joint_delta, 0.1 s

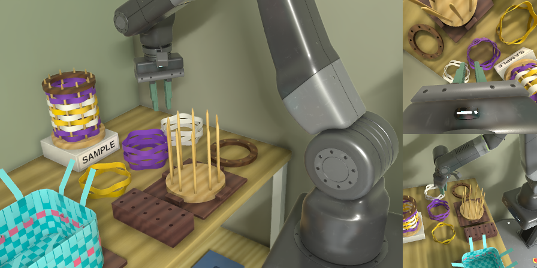R joints 13 37 83 0 61 33, 540 -178 153, 0 0 -100, 72 70 0, 21. Torso joints 462. Camera -23 680 613, 41 -78 -47, -89 -45 -4

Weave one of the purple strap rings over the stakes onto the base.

R517564476500461463500
